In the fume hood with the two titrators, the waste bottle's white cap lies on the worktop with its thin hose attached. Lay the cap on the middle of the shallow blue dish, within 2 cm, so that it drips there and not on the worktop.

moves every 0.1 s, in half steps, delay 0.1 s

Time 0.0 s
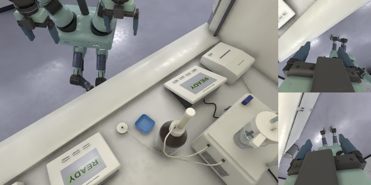C558 R409630389500600500401500511094e381599453 L488615389500600500401500511094e479596452

hold
L499506488493498500500
L499518471483496500500
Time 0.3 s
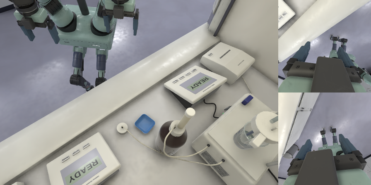C558 R409630389500600500401500511094e381599453 L488615389500600500401500511094e479596452

L500536443473494500500
L500554416468492501500
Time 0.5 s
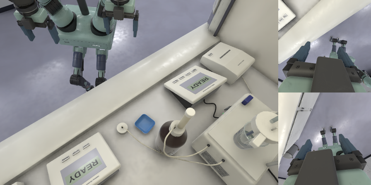C558 R409630389500600500401500511094e381599453 L488617386500600495400501510094e479595453

L500568394466492500500
L499576380466490500500
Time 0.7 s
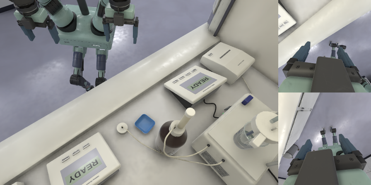C558 R409630389500600500401500511094e381599453 L488621379500599486400501507094e480594455

L500580374466490500500
L500582371466490500500
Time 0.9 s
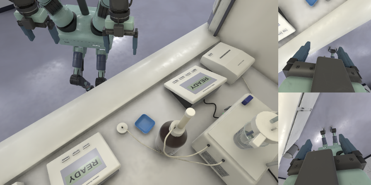C558 R409630389500600500401500511094e381599453 L488628369501597477400502505094e480595454

L500584371466492500500
L502584373466492500500
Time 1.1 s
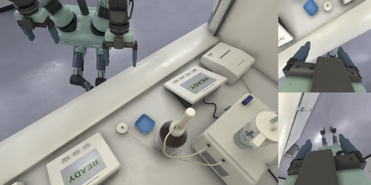C558 R409630389500600500401500511094e381599453 L488634359501595468400502502094e480597451

L502584373464492499500
L503586374464490499500
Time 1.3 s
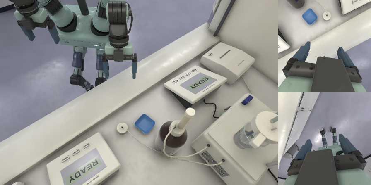C558 R409630389500600500401500511094e381599453 L488641349502591459400502499094e480600447

L503586379464490499500
L504584383464492501500
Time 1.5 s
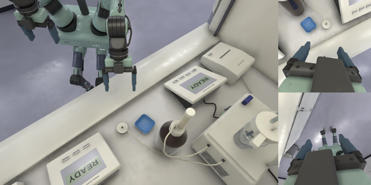C558 R409630389500600500401500511094e381599453 L488648339504587451400502496094e480603443

L506572399464492501500
L507556421466492500500
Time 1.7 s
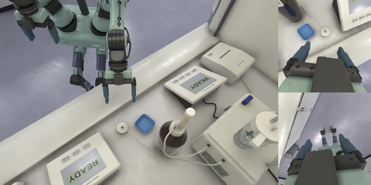C558 R409630389500600500401500511094e381599453 L488655329504582442400501494094e479607439

L507536448472492498500
L503522470482496499500
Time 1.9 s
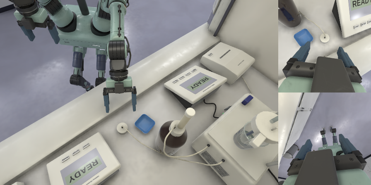C558 R409630389500600500401500511094e381599453 L489660322506575434400500491094e479610435

L499512486
hold
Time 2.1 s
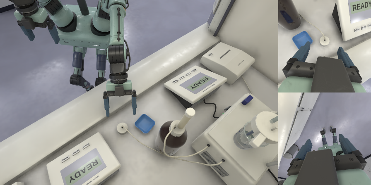C558 R409630389500600500401500511094e381599453 L489661321507572431400500490094e479610435

L500502497
hold
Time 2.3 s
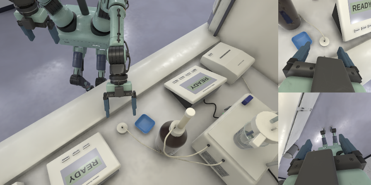C558 R409630389500600500401500511094e381599453 L489662320507572431400500490094e479611435

hold
L502510489500500500490
L502520479500500500480
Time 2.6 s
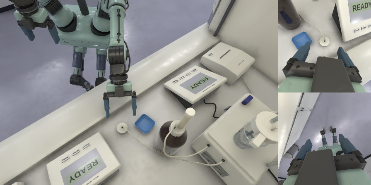C558 R409630389500600500401500511094e381599453 L489662320507572431400500490094e479611435

L505534466
L505540459498500501490
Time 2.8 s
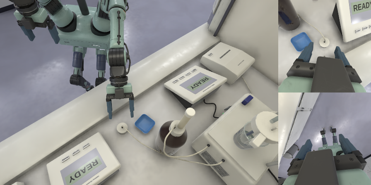C558 R409630389500600500401500511094e381599453 L489663318507572431400500490074e479612434

L507542458
L505538462
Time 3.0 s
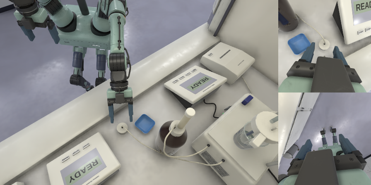C558 R409630389500600500401500511094e381599453 L490668314507572431400500490064e479618429

L503530470500500500500
L502522479
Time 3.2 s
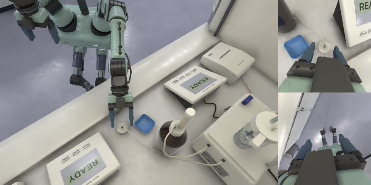C558 R409630389500600500401500511094e381599453 L490670312507572431400500490064e478621427

L502514486
L501508494500500500497
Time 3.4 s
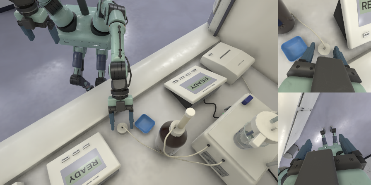C558 R409630389500600500401500511094e381599453 L490672310507572431400500490064e478624425

L500504497500500500497
L500500500500500500460
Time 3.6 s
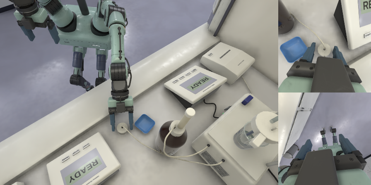C558 R409630389500600500401500511094e381599453 L490672310507572431400500490061e478625424

L500500500500500500460
L500500500500500500490
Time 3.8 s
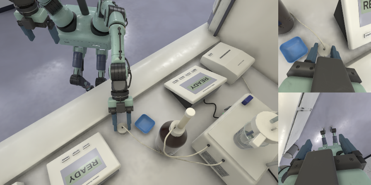C558 R409630389500600500401500511094e381599453 L490672310507572431400500490045e478625424

L500500500500500500490
L500500500500500500490
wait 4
L503484500
L506468501
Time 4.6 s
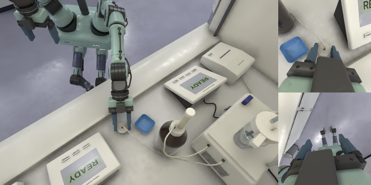C558 R409630389500600500401500511094e381599453 L490672310507572431400500490044e478625424

L522446504
L541438509
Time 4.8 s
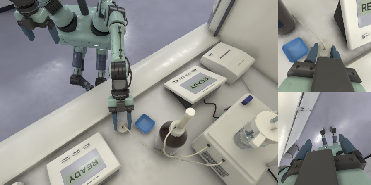C558 R409630389500600500401500511094e381599453 L491669310507572431400500490044e478625425

L569444517
L588460523
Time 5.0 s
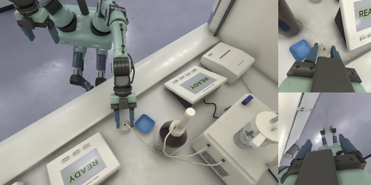C558 R409630389500600500401500511094e381599453 L494664310507572431400500490044e479625425

L596484524500502500500
L590502521
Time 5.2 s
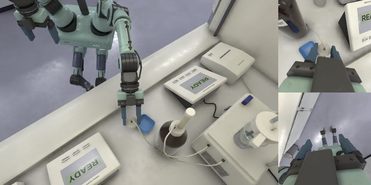C558 R409630389500600500401500511094e381599453 L502661312507572431400500490044e481625426

L566516516
L544520510
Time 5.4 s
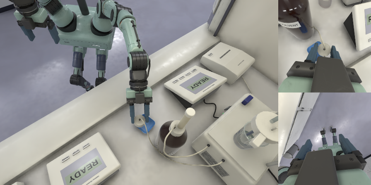C558 R409630389500600500401500511094e381599453 L509661314506572431400500491044e485626426

L524518505
L514512502
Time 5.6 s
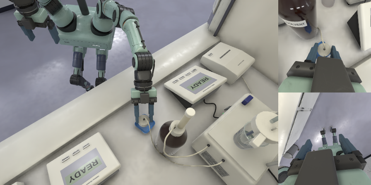C558 R409630389500600500401500511094e381599453 L513663315506572431400500491044e487627427

hold
hold
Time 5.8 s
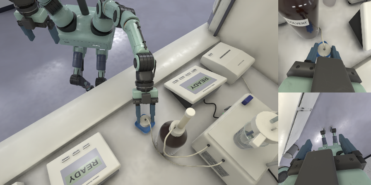C558 R409630389500600500401500511094e381599453 L514664315506572431400500491044e488628427

hold
L501514502
L502526503
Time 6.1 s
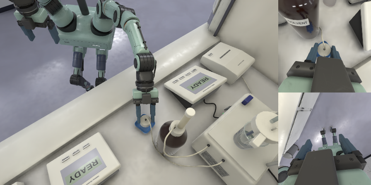C558 R409630389500600500401500511094e381599453 L514664315506572431400500491044e488628427

L502534503
L502532503
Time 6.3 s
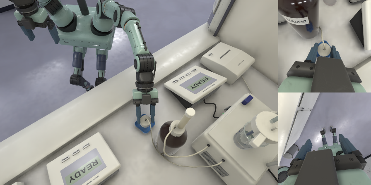C558 R409630389500600500401500511094e381599453 L514666315506572431400500491044e489627427

L501526502
L500520500500502500500
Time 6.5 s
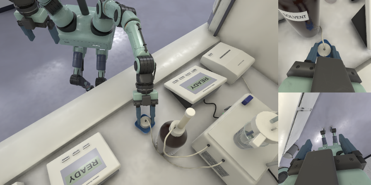C558 R409630389500600500401500511094e381599453 L514669315506572431400500491044e489627428

L500512500
L500508500
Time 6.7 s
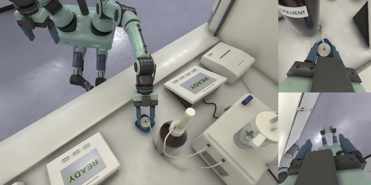C558 R409630389500600500401500511094e381599453 L514671315506572431400500491044e490627428

hold
hold
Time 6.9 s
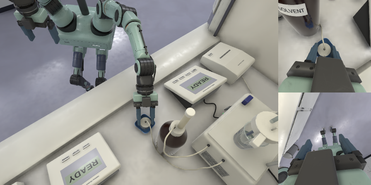C558 R409630389500600500401500511094e381599453 L514671315506572431400500492044e490627428

L500502500500500500510
L500502500500500500506
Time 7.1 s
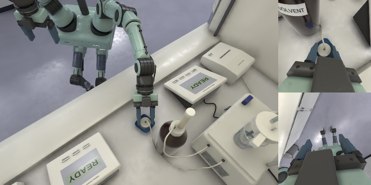C558 R409630389500600500401500511094e381599453 L514671315506572431400500492044e490627428

hold
hold
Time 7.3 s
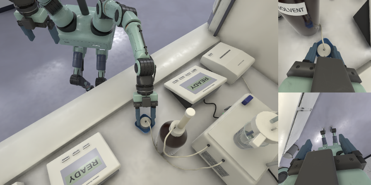C558 R409630389500600500401500511094e381599453 L514672316506572431400500492050e490627428

L500496500
L500488500
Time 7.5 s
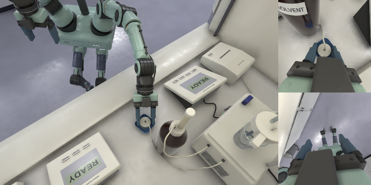C558 R409630389500600500401500511094e381599453 L514672316506572431400500492050e490627428

L500476503
L497460507
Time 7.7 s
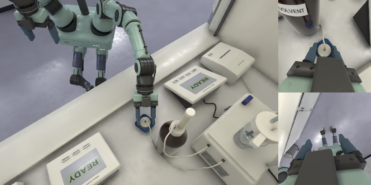C558 R409630389500600500401500511094e381599453 L514671316506572431400500492050e490627428

L498444514500500500515
L498430528
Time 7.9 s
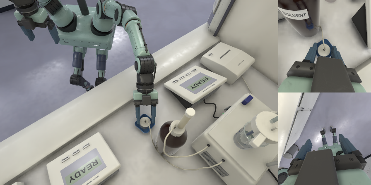C558 R409630389500600500401500511094e381599453 L514668316506572431400500492050e490626429

L497424544500500500524
L496424562
